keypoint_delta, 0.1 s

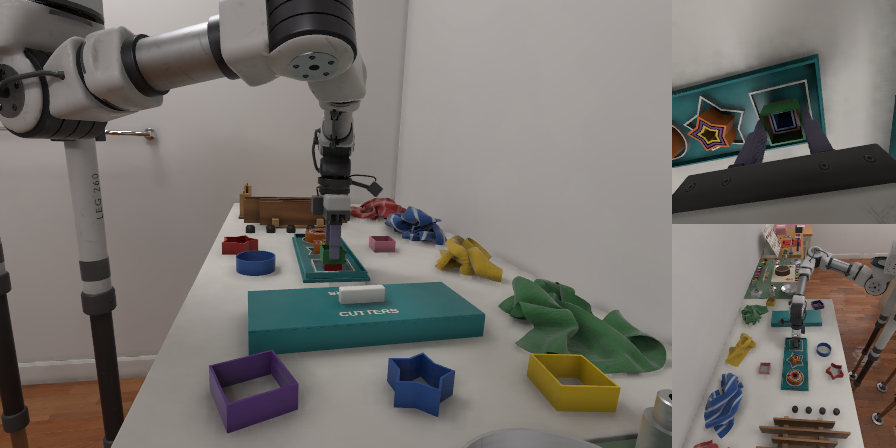R 0 222 781, 0 100 0, 17 0 -99, 45. Base. Camera 272, 1 21 98, 100 -4 0

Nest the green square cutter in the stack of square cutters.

R500515500501500496499500504 B500500500
